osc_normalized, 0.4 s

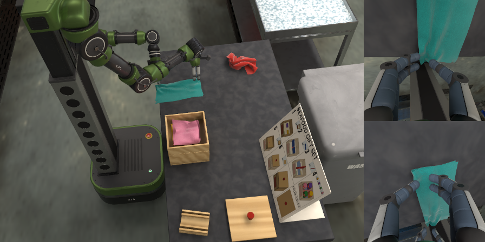R 491 97 48, 1 -21 -98, 1 -98 21, 19, tips 0 -18 145, 12 17 146, -12 17 147. L 286 95 47, 0 -21 -98, 1 -98 21, 18, tips 0 18 146, 12 -17 147, -12 -17 146. Base. Camera 404 -1271 1566, -1 58 -81, 99 -8 -7

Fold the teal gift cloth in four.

[0.003, -0.002, 0.010, 0.000, 0.000, 0.000, 0.70, 0.000, 0.000, 0.000, 0.000, 0.000, 0.000, 0.000, 0.000, 0.000, 0.000, -0.003, 0.004, 0.000, 0.000, 0.000, 0.72, 0.000, 0.000, 0.000, 0.000, 0.000, 0.000, 0.000, 0.000, 0.000, 0.000, 0.000, 0.000]
